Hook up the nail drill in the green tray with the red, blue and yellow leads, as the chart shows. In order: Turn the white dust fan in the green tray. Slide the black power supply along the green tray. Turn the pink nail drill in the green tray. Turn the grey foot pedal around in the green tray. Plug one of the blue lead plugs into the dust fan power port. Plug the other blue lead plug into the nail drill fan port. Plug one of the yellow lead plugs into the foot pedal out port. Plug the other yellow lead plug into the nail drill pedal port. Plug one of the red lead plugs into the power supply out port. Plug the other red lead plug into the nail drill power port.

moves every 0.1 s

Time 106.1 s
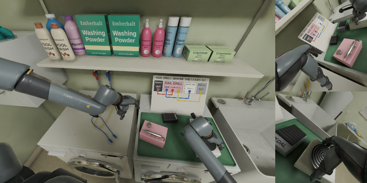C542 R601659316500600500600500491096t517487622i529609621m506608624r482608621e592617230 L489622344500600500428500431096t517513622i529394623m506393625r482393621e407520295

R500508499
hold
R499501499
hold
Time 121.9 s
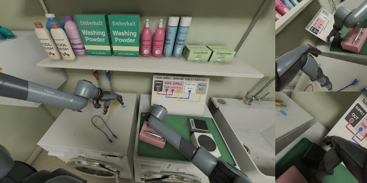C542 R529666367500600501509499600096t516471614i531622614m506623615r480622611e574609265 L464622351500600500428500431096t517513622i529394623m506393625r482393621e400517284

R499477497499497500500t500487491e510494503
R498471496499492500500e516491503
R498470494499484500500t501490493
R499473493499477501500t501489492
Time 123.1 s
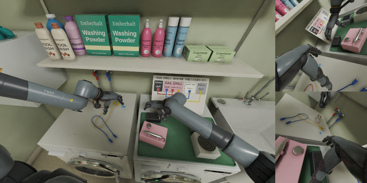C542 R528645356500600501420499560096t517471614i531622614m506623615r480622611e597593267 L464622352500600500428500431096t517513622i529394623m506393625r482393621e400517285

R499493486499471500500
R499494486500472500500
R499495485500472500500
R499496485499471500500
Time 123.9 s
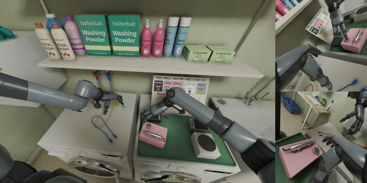C542 R528643343500600501402500481096t517471614i531622614m506623615r480622611e594586274 L464622352500600500428500431096t517513622i529394623m506393625r482393621e400517285

R499500485500471500500
R499500485500471500500e489492512
R499499486499472500500
R499498487499472500500
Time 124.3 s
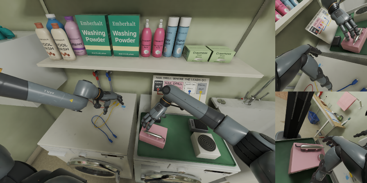C542 R528642337499600500419499442096t517471614i531622614m506623615r480622611e590583279 L464622352500600500428500431096t517513622i529394623m506393625r482393621e399517285

R499498489500472499500
R499498492500472499500
R500498494500473499500
R500497495500475500500
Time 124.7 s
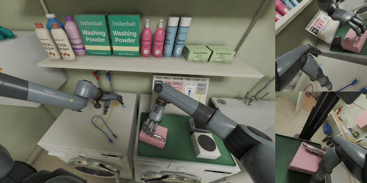C542 R528642334499600501449500414096t517471614i531622614m506623615r480622611e583581283 L464622352500600500428500431096t517513622i529394623m506393625r482393621e400517285

R500502496500480500500
R500509497500489499500
R500512498500496499500
hold
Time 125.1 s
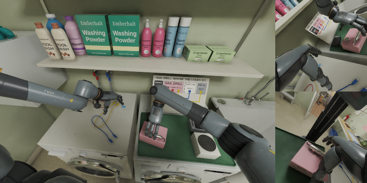C542 R528645333500600500463500407096t517471614i531622614m506623615r480622611e579581284 L464622352500600500428500431096t517513622i529394623m506393625r482393621e400517285

hold
hold
R500509498500499500500
R499518496499498500500
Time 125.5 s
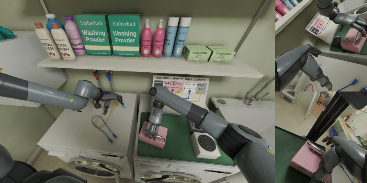C542 R527647332500600500463500407096t517471614i531622614m506623615r480622611e579582284 L464622352500600500428500431096t517513622i529394623m506393625r482393621e400517285

R499521494499498500500
R500520495e497504499
R500518497500499500500e496503500
R500515499
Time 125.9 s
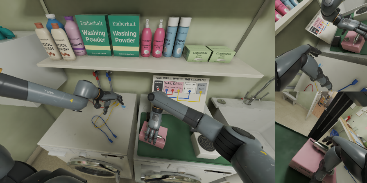C542 R527656331500600499465499406096t517471614i531622614m506623615r480622611e576584284 L464622352500600500428500431096t517513622i529394623m506393625r482393621e399517285

R500514499
R500512499
R500507499
R500502500
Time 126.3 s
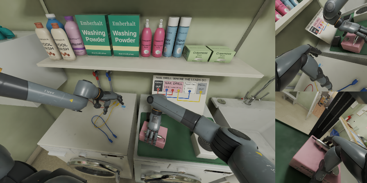C542 R527660330500600499465499406096t517471614i531622614m506623615r480622611e575586283 L464622352500600500428500431096t517513622i529394623m506393625r482393621e400517285

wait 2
Rt500503502i500496503m500497502r500497502
Rt500505502i499494504m500495503r501495504
Ri499493504m500495503r501495504
Rt500503501i499493504m500496503r501495504
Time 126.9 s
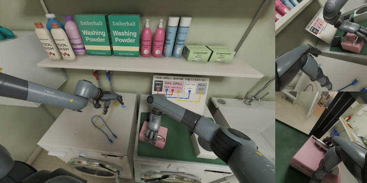C542 R527660331500600499465499406096t517474615i530616617m506618617r481618615e575586283 L464622352500600500428500431096t517513622i529394623m506393625r482393621e400517285

Rt500498499m500496503r501494504
Rt500495497i500496503m500496503r501493504
Ri500500501m500496503r501493503
Ri500501499m500495503r501494503
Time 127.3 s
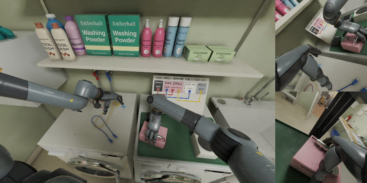C542 R527660331500600499465499406096t517471614i530613620m506614621r482610619e575586284 L464622352500600500428500431096t517513622i529394623m506393625r482393621e400517285

Rm500495503r501495502
Rm500495503r500496501
Rm500495502r500501500
Ri500501500m500495501r500501500
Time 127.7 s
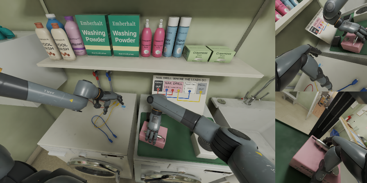C542 R527660331500600499465499406096t517470613i530614619m506607624r482609620e575586284 L464622352500600500428500431096t517513622i529394623m506393625r482393621e400517285

Rm500499500
Rt500508504i500496501m500497500r500498501
Rt500519509i499489504m500493501r500496501
Rt499531512i499482505m500488502r500493502
Rt500530509i499483504m500487501
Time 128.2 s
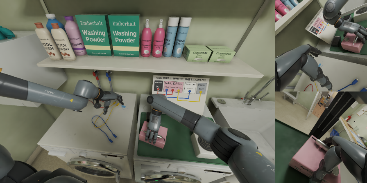C542 R527660330500600499465499406096t516482619i529607621m506606625r482606621e575586284 L464622352500600500428500431096t517513622i529394623m506393625r482393621e400517285

Rt500528507i499482504m500486501r500494501
R501501501500500500500t501537505i499478507m500481500
Ri499479507
Ri498477506m500481500r500494501
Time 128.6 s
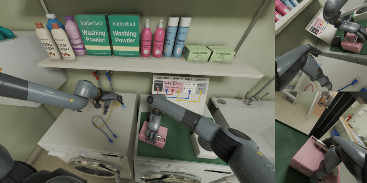C542 R527659331500600499465499406096t516484621i530611621m506605625r482606621e575586284 L464622352500600500428500431096t517513622i529394623m506393625r482393621e400517285

Rt501533504i498471507m500480500r500493502
hold
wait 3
R500501500
R500495500501501501500
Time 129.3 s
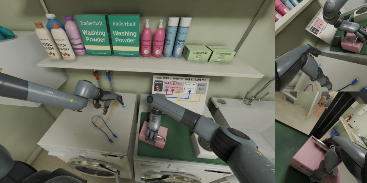C542 R527659331501600499466499406096t517485621i530611621m506606624r482607621e574586284 L464622352500600500428500431096t517513622i529394623m506393625r482393621e400517285

R501489500501503501500t501531503i498471507
R501488499500511501500
R500491497500519501500
R501491496500525500500
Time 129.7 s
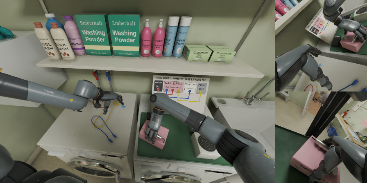C542 R528657330500600499452499412096t519485621i530611621m506606625r482607621e580587281 L464622351500600500428500431096t517513622i529394623m506393625r482393621e400516284

R501493496501527500500t497530503i498472507
R501495497501527501500i498471507m500478500
R502498497500527501500i498470507e525506481
R502497497500527501500
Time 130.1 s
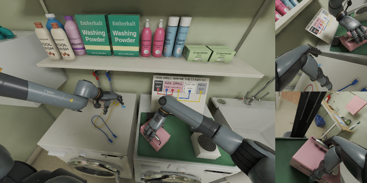C542 R528656329500600500421500439096t518485621i530611621m506606624r482607621e590590274 L464622351500600500428500431096t517513622i529394623m506393625r482393621e400517285

R503497496500527501500
R502496496501527501500
R502497496501527500500t496529503i498470507r501492502
R502497496500526500500
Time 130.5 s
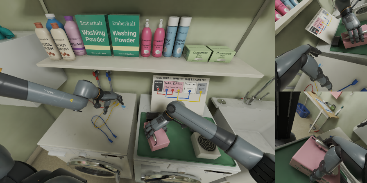C542 R529656328500600500403500475096t518485621i530611621m506606624r482607621e599593264 L464622352500600500428500431096t517513622i529394623m506393625r482393621e399517285

R502497497500525500500e516502480
R501498498501521500500
R501501498501516501500
R500504498500508501500
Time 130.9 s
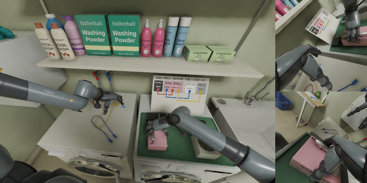C542 R530657327500600500400500507096t517485621i530611621m506606624r482607621e605595257 L464622352500600500428500431096t517513622i529394623m506393625r482393621e399517285

R500506498500502500500
R499504499
Rt498528503i498472507r501491502
hold
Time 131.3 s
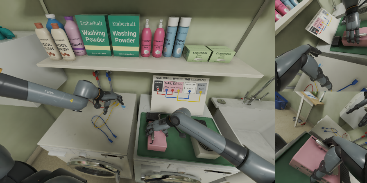C542 R530659327499600499400499509096t516485621i530611621m506606624r482607621e604595257 L464622352500600500428500431096t517513622i529394623m506393625r482393621e399517285

hold
R500505498t498521504i498478507m500484501r501493502
Rt499507502i499492503m500494501r500498501
R500504498t500499500i500499500m500501500r500501500
R500504498500500499500i500500499m500502499r500502499
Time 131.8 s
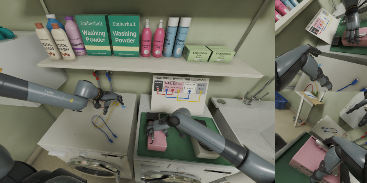C542 R530659328499600500400499509096t516482620i530612621m506607625r482608621e604596257 L464622352500600500428500431096t517513622i529394623m506393625r482393621e400517285

Rt500501500i500501499m500502499r500502498
Rt500502501i500503499m500503499r500503498
Rt501498499i501505497m500505497r499506497
Rt501493496i501506496m500508496r499508495
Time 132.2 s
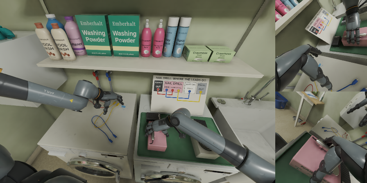C542 R530659327500600500400500510096t516480619i530615619m506610623r482611619e604596257 L464622352500600500428500431096t517513622i529394623m506393625r482393621e399517285

Ri500504496m500505497r499505497
Rt501499498i500500499m500502499r500501499
Rt500503501i500497502m500499500r500498501
Rt500503501i499496503
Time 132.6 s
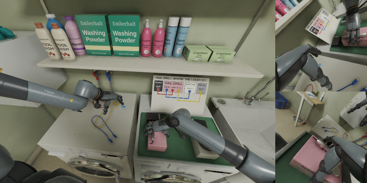C542 R530660327500600500400500509096t517478617i530617617m506615620r481615616e604596256 L464622352500600500428500431096t517513622i529394623m506393625r482393621e400517285

Ri500496503
hold
hold
Ri500499500
R500499500
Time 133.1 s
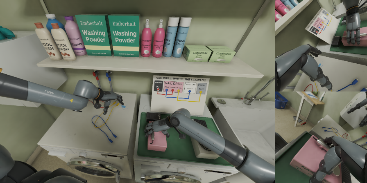C542 R530660327500600500400500509096t517479618i530614619m506615620r481614617e604596256 L464622352500600500428500431096t517513622i529394623m506393625r482393621e400517285

R500493500
R500485500
R500481500
R500480500
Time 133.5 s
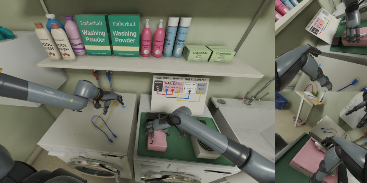C542 R530655327500600500400500509096t517479618i530613619m506615620r481614617e606594256 L464622352500600500428500431096t517513622i529394623m506393625r482393621e399517285

R500478501
R500476500
R500475500
R500477500
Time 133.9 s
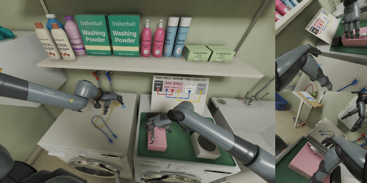C542 R530645327500600500400500509096t517479618i530613619m506615620r481614617e608591257 L464622352500600500428500431096t517513622i529394623m506393625r482393621e400517285

R500486500
R500495500
hold
hold
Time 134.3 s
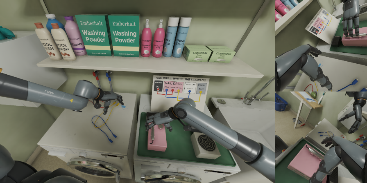C542 R530641327500600500400500509096t517479618i530613619m506615620r481614617e608589257 L464622352500600500428500431096t517513622i529394623m506393625r482393621e400517285

R500500500e503494502
Re508481506
Re511468511
Re510462513
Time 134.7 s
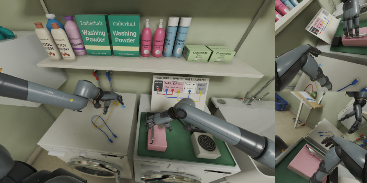C542 R530641327500600500400500509096t517479618i530613619m506615620r481614617e611582260 L464622352500600500428500431096t517513622i529394623m506393625r482393621e400517285

R500499501e507460514
Re504462513
Re501462513
Re498463513
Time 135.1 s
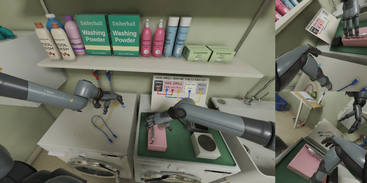C542 R530641327500600499400500509096t517479618i530613619m506615620r481614617e612565266 L464622352500600500428500431096t517513622i529394623m506393625r482393621e400517285

Re495464513
Re493465513
Re489466513
R500499500501500500500e489469511
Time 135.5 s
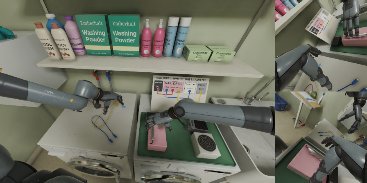C542 R530641327500600499400500509096t517479618i530613619m506615620r481614617e609551272 L464622352500600500428500431096t517513622i529394623m506393625r482393621e400517285

Re493481506
R500500500
hold
hold
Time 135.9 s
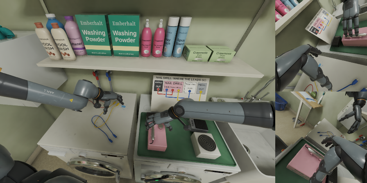C542 R530641327500600500400500509096t517479618i530613619m506615620r481614617e607546274 L464622352500600500428500431096t517513622i529394623m506393625r482393621e400516285

hold
R500487500
R500473500
R500468500
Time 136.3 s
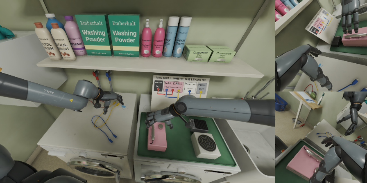C542 R530634327500600500400500509096t517479618i530613619m506615620r481614617e608543272 L464622352500600500428500431096t517513622i529394623m506393625r482393621e400516285

R500473499e503485494
R500483499e501490497
R500494500e500496499
hold
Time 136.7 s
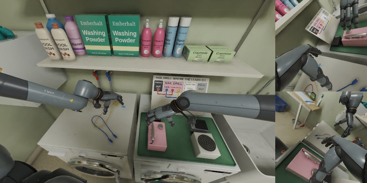C542 R530628327500600500400500509096t517479618i530613619m506615620r481614617e609539271 L464622352500600500428500431096t517513622i529394623m506393625r482393621e400517285

hold
hold
R500500500499501500500
R502501500498502500500
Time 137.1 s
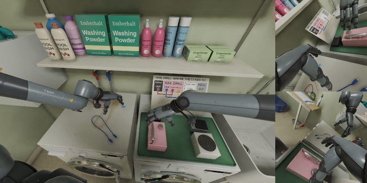C542 R530628327500600499401500510096t517479618i530613619m506615620r481614617e609539271 L464622352500600500428500431096t517513622i529394623m506393625r482393621e400517285

R504501501497504498500e501501499
R506501502495507497500e501504500
R508502503493509496500e500504501
R511503503491511495500e500504501
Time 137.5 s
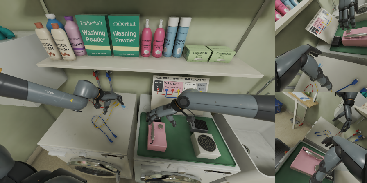C542 R534629328505599490402507521096t517479618i530613619m506615620r481614617e609540271 L464622352500600500428500431096t517513622i529394623m506393625r482393621e400517285

R512503503490514494500e500505501
R514503505490517493500e501506500
R517503506489520492500e501507500
R519503507488523491500e500506501
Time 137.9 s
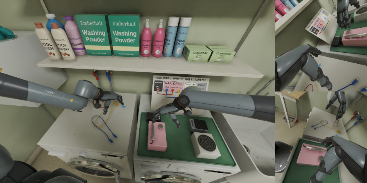C542 R541630329511595472413522544096t517479618i530613619m506615620r481614617e609543271 L464622352500600500428500431096t517513622i529394623m506393625r482393621e400517285

R521503509488526489500e500508501
R523503510489529488500e501509500
R524504510490532488500e501509500
R526503512491534487500e500509501
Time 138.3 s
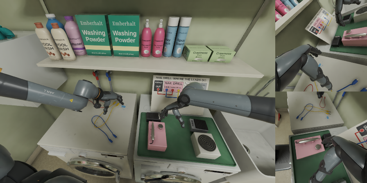C542 R550632333509587452445545571096t517479618i530613619m506615620r481614617e610547271 L464622352500600500428500431096t517513622i529394623m506393625r482393621e400517285

R528504513493536486500e500510501
R529503514495538486500e501510500
R531503514496540486500e501510500
R533502515498541485500e499509500
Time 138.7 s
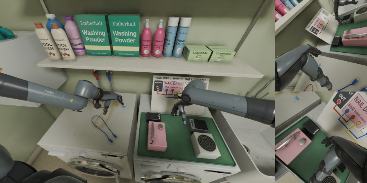C542 R563633339497582443502557582096t517479618i530613619m506615620r481614617e610551271 L464622352500600500428500431096t517513622i529394623m506393625r482393621e399517285

R534501514501541485500e500510500
R535500514503541485500e501510498
R536500513505541485500e500511500
R536499512506540485500e500511498
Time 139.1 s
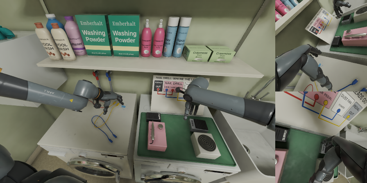C542 R578633346483587454561546565096t517479618i530613619m506615620r481614617e610555271 L464622352500600500428500431096t517513622i529394623m506393625r482393621e400517285

R536498510508538485500e500510499
R536497508509536485500e500508499
R534496506510533486500e500507500
R532495505510530487500e500509498
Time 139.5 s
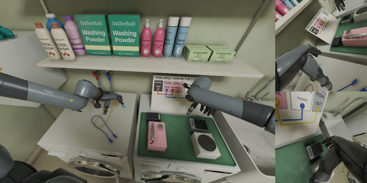C542 R593632350484596476593523528096t517479618i530613619m506615620r481614617e610559271 L464622352500600500428500431096t517513622i529394623m506393625r482393621e400517285

R530495503510527488500
R526495502509524489500
R522495500508521490500
R518495500507517491500
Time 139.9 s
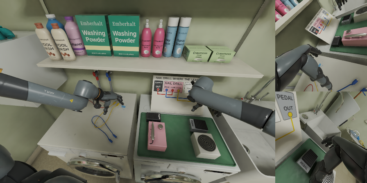C542 R604630352494600493600506496096t517479618i530613619m506615620r481614617e610562270 L464622352500600500428500431096t517513622i529394623m506393625r482393621e399517285

R515495500506513493500e500506499
R511497500505509495500
R506498499503506497500
R503499499
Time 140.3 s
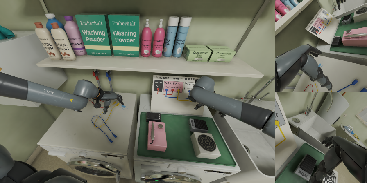C542 R608628352500600500599500484096t517479618i530613619m506615620r481614617e610563270 L464622352500600500428500431096t517513622i529394623m506393625r482393621e400516285

hold
hold
R500511500t500499499i500502499m500501499r500502499
R500524500t500492497i501507495m500507495r499507495
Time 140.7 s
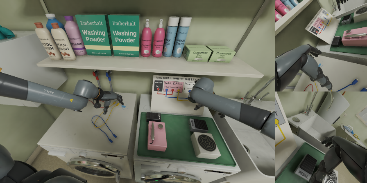C542 R608632352500600500599500484096t517479617i530614619m506615620r481615616e610564270 L464622352500600500428500431096t517513622i529394623m506393625r482393621e400516285

R500536500i501508495m500508495r499508495
R500541500i501506496
R500540500t500497498
R500533500m500501499e491513504
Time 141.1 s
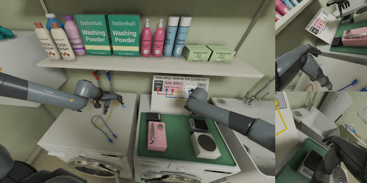C542 R608648352499600499599501484096t517471614i531621614m506622615r480622612e606572271 L464622352500600500428500431096t517513622i529394623m506393625r482393621e400516285

R500524500501500499500
R500517499
R499509499
hold
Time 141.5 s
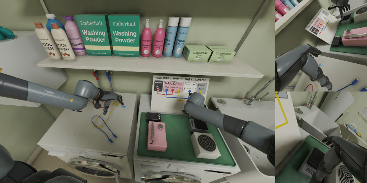C542 R608654352500600500599500484096t517470614i531621614m506623615r480622612e604575272 L464622352500600500428500431096t517513622i529394623m506393625r482393621e399517285

R500500500
hold
R500501500
R499509498
R499517497
R499519497
